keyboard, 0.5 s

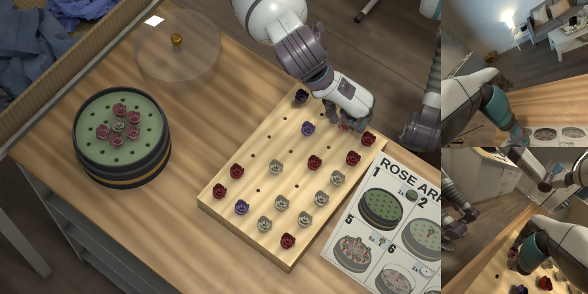R 241 1353 749, 0 100 -2, 90 -1 -43, 14, tips 21 32 153, 23 80 154, 9 54 89. L 387 1146 290, 0 100 0, 30 0 95, 119, tips 21 13 152, 30 -130 154, 6 -130 154. Camera 1441, -2 89 45, 100 3 0

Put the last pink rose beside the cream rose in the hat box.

R> a23 r90 w1 e7 x14 thumb 0 1 0 index 1 -1 0 middle 0 1 -6
